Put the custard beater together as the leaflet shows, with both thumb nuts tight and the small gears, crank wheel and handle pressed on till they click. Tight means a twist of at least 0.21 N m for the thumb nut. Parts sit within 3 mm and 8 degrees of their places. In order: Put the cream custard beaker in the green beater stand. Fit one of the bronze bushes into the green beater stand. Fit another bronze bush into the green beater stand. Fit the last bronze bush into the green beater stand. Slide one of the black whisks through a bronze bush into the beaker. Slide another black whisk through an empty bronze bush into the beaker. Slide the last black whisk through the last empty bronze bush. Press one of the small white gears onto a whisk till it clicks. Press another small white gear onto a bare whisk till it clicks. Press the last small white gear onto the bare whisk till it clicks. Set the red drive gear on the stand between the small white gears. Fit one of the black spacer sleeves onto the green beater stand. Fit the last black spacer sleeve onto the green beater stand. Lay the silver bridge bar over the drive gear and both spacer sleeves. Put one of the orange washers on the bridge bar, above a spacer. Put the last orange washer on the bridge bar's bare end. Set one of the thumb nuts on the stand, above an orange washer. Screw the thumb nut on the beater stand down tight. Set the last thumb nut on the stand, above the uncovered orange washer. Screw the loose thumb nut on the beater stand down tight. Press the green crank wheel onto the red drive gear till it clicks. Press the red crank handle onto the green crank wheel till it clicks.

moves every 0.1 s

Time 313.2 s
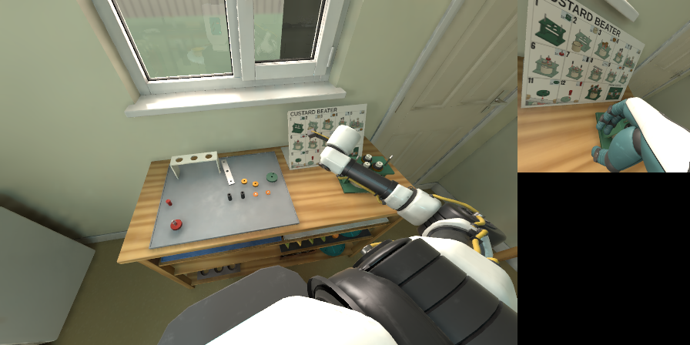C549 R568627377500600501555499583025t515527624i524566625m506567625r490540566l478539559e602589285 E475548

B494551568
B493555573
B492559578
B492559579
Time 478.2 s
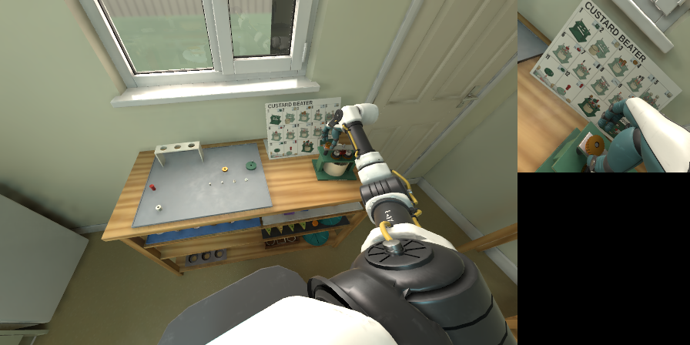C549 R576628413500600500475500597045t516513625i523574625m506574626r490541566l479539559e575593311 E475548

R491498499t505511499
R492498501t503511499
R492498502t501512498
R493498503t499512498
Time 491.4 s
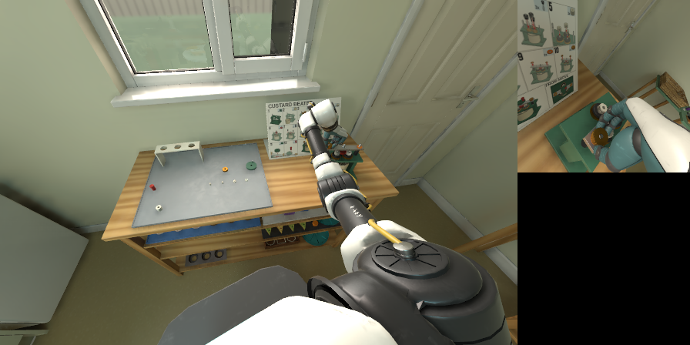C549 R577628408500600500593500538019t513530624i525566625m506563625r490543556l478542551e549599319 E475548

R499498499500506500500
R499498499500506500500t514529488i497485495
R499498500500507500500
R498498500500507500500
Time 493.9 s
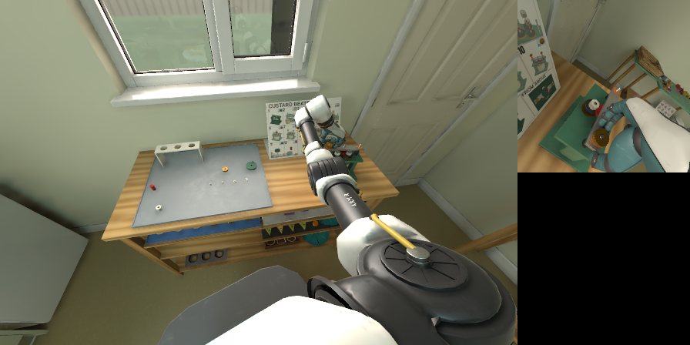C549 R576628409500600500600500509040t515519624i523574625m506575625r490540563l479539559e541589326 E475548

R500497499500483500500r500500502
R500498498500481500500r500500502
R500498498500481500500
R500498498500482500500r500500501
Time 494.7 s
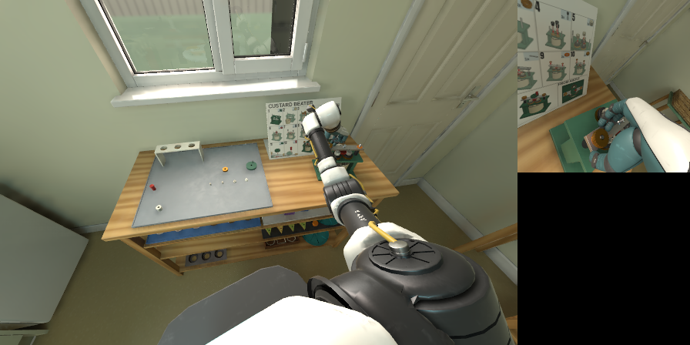C549 R577628409500600500582500558040t515519624i523574625m506574625r490540566l479540559e554601316 E475548

R500498499500482500500
R499498499500482500500
R500498499500482500500
R500498498500482501500
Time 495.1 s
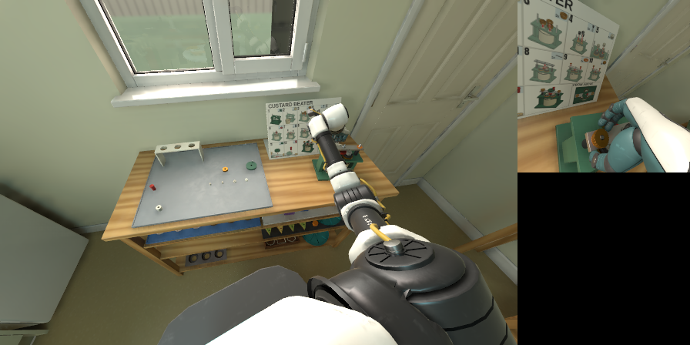C549 R577628409501600500564500577040t515519624i523574625m506574625r490540566l479540559e561603312 E475548

R500498498500482501500
R500498498500482500500
R499498499500483500500
R499497499501482500500
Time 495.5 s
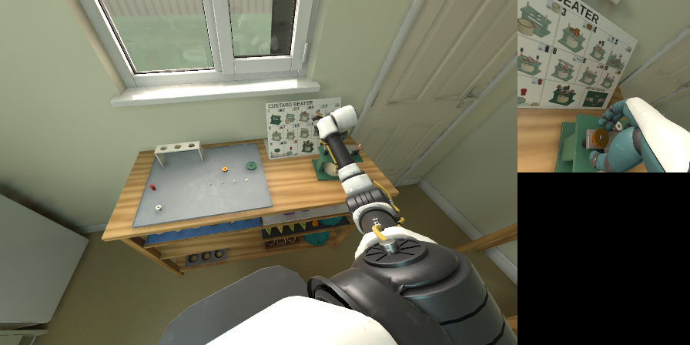C549 R577628409500600499542500591040t515519624i523574625m506574625r490540566l479540559e568602309 E475548

R499497499501482500500
R500498498500482500500
R500498499500482501500
R500498499500482501500
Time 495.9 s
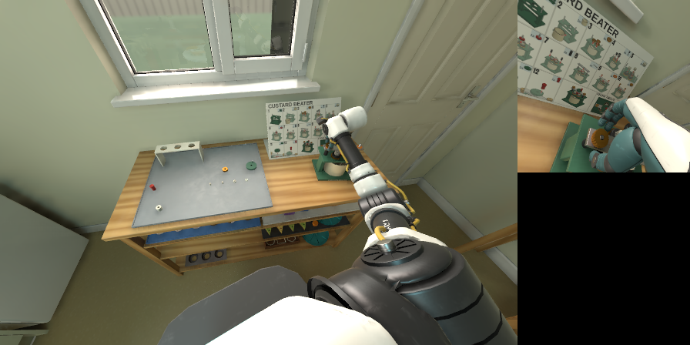C549 R577628409500600500517500599040t515519624i523574625m506574625r490540566l479540559e575599306 E475548

R500498499500483500500
R500498499500482500500
R499498498500486500500
hold
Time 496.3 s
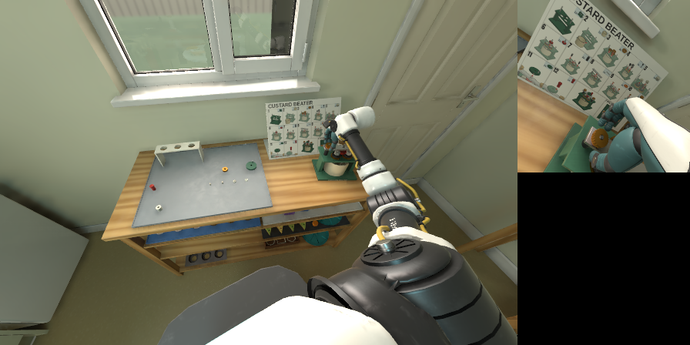C549 R577628409501600500495500600040t515519624i523574625m506574625r490540566l479540559e579596305 E475548

R499498498500498500500
hold
hold
Rt500505500i500496500m500495500
hold
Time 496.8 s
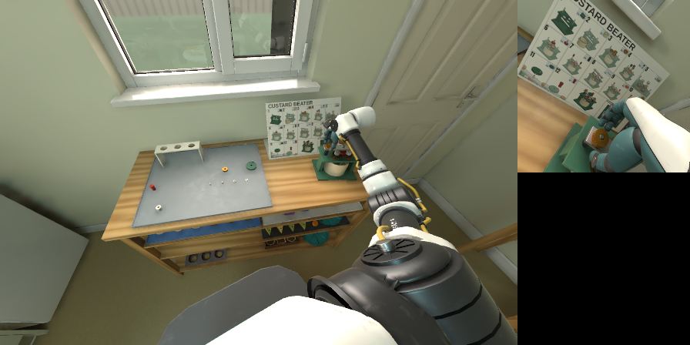C549 R577628409500600500494500600038t515520624i523574625m506573625r490540566l479540559e580596305 E475548

Rt500505500i500496500m500495500
Rt500504500i500496500m500495500
Rt500504500i500496500m500495500
Rt500504500i500496500m500495500
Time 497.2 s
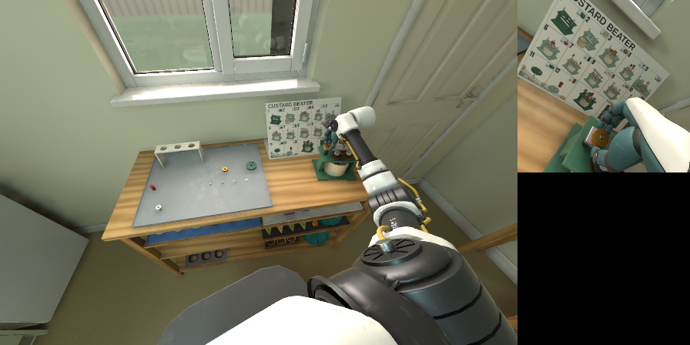C549 R577628409500600500494500600026t515526624i523568625m506567625r490540566l479540559e580596305 E475548

Rt500505500i500496500m499500500
Rt500504499i500499500m500498499
Rt501515495i499494498m500493497r500501498l500500498
Rt502525491i498489496m500487495r500500497
Rt502520494i499490497m500490496l500500497
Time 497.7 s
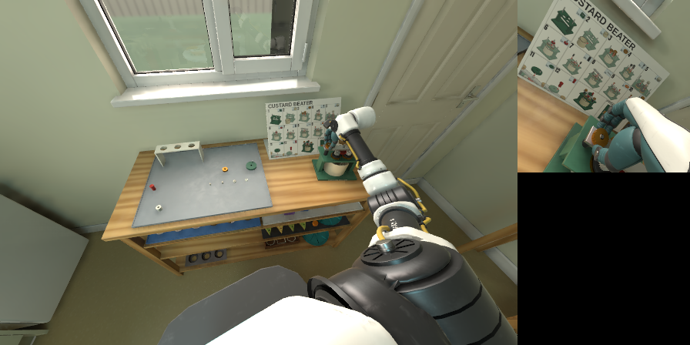C549 R577628409500600500494500600021t515529624i523567625m506565625r490540564l479540558e580596305 E475548

Rm499490496r500500497
Rt502520493i499490497m499490496r500500497l501501498
Rt502521493m499489496r500500497l501501498
Rr500500497l500501498
hold
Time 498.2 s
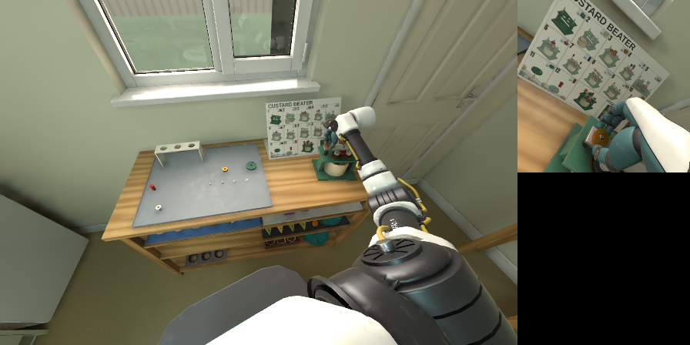C549 R577628409500600500494500600021t515529624i524566625m506565625r490540559l479541554e580596305 E475548

R500498499500504500500r500501497l500500498
R499498499500510500500
R499498499500514500500t503524492i498488497m500488496l500501498
R499498499500516500500t504527490i498487496m500487494r499501499l500501498
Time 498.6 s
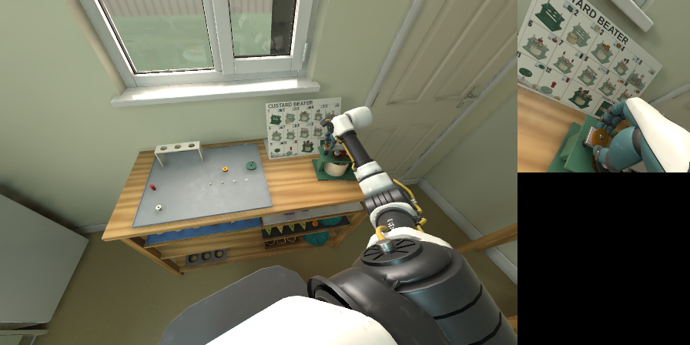C549 R577628409500600500509500600020t513529624i524566625m506564625r490541557l478541552e578597306 E475548

R499498499501517500500t506528489i498487496m500486494
R499498499500516500500r500501499
R499498499500516500500r500501499
R499498499500516499500
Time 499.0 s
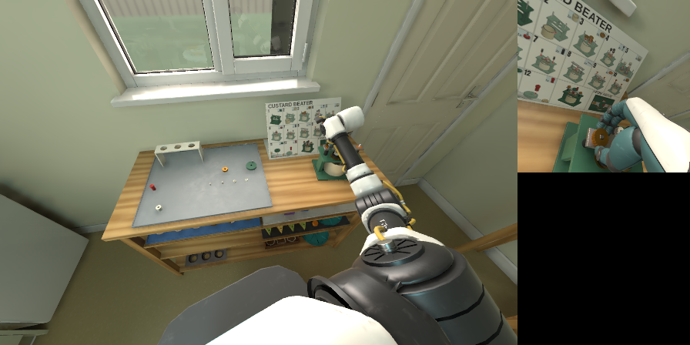C549 R577628409500600500531500595019t510530623i524565625m506564625r490542556l478542551e574600307 E475548

R498498499500514499500t511527490i497487496
R499498499500510500500
R499498499500507500500t514527490r500501500
R499498498500506500500
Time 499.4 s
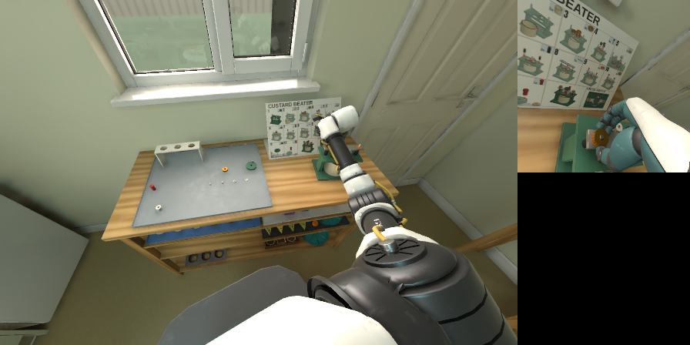C549 R577628409500600500543500590019t509530623i524565625m506564625r490543556l478542551e570602308 E475548

R499498499500506500500
R499498499500506500500t516528489
R499498499500500500500
hold
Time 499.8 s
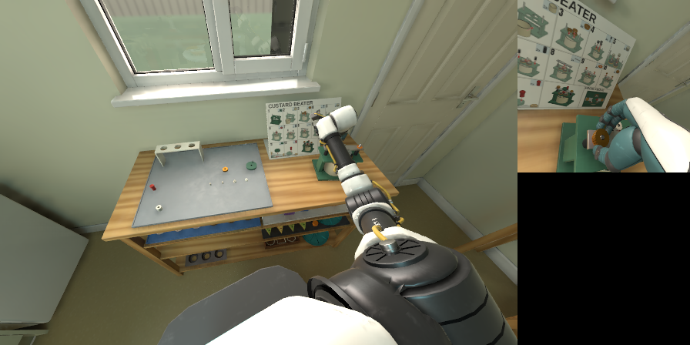C549 R577628409500600500546500589020t514529624i524565625m506565625r490543556l478542551e568602309 E475548

hold
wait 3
R500498499500502500500
R500498498500505500500
R499498499500507500500
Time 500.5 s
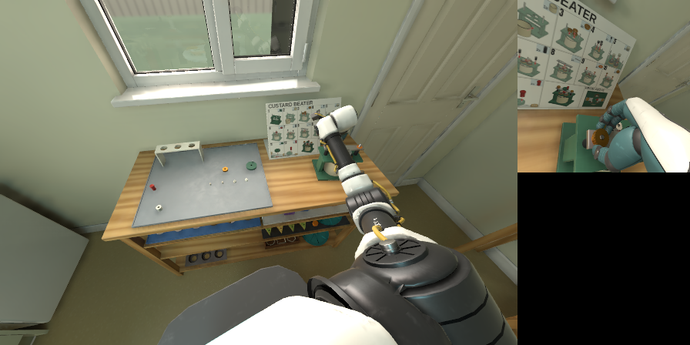C549 R577628409500600500547500588020t515529624i524565625m506565625r490543556l478542551e568602309 E475548

R499498499500507500500
hold
hold
R500498498500502499500t510525491i497489497m499487495
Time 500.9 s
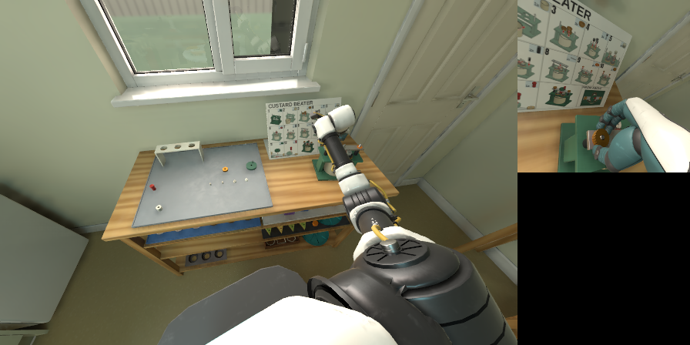C549 R577628409500600500552500586020t514529624i524565625m506565625r490543556l478542551e567602309 E475548

Rt504511497i499495499m500495498
Rt500499500i500501500m500501500
Rt500497500i500503500m500502500
Rt501496500i500505500m500504500
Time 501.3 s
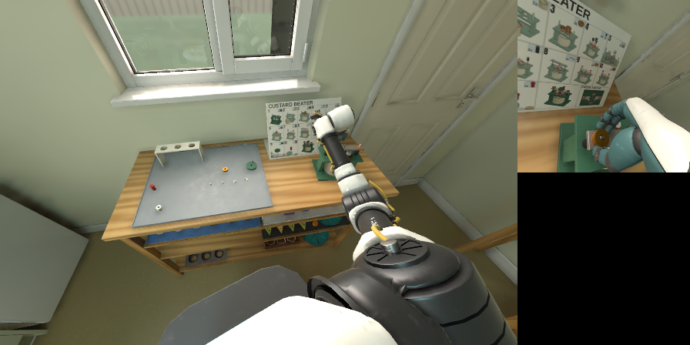C549 R577628409500600500553500585025t513527624i524567625m506567625r490543556l478542551e566603309 E475548

Rt501489500i500510500m500510500r500498503l500499503
Rm500508500r500497504
Rt501494500i499504500r500498506l501498506
hold
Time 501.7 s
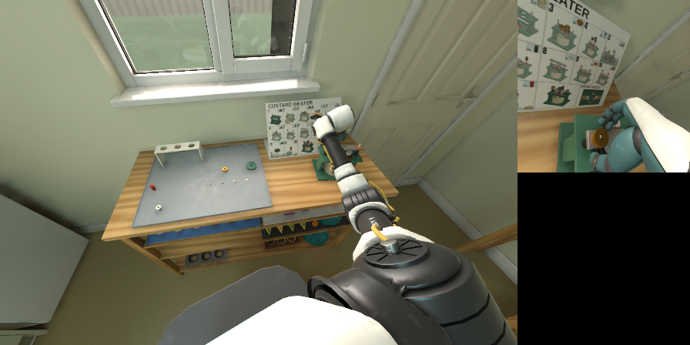C549 R577628408500600500553500585043t515517624i524576625m506576625r490540560l478540554e566603310 E475548

Rt500501500r500500503l500500503
Rt500501500r500500502l500500502
R499493499r500500502l500500502
R499488499500499501500r500500502
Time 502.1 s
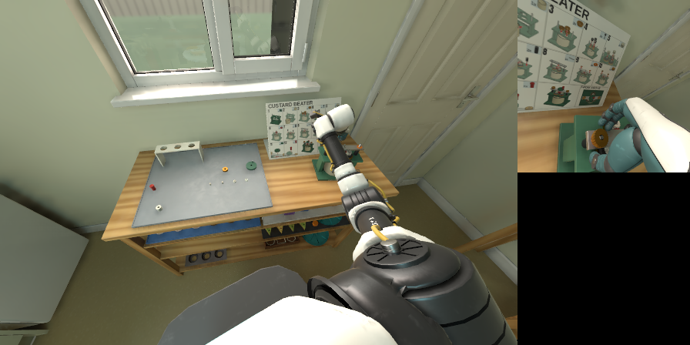C549 R576627409500600500553500585042t515518624i523575625m506576625r490540564l478540559e566602310 E475548

R498481498500496501500r500500502
R495477497501493500500
R490481495501491500500
R485488492500491500500
